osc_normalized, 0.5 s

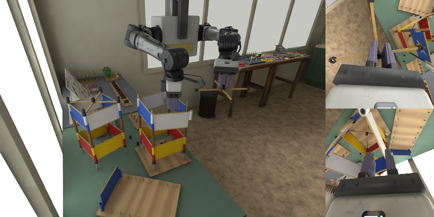R 694 -378 350, -1 -2 -100, 91 -42 0, 26. L 706 -143 391, 37 -29 -88, -62 -79 1, 14. Camera 1247 -675 676, -80 37 -48, 42 91 -1

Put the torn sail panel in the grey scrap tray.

[-0.165, 0.131, 0.077, 0.014, -0.002, -0.579, 0.45, 0.000, 0.000, 0.000, 0.000, 0.000, 0.000, 1.00]
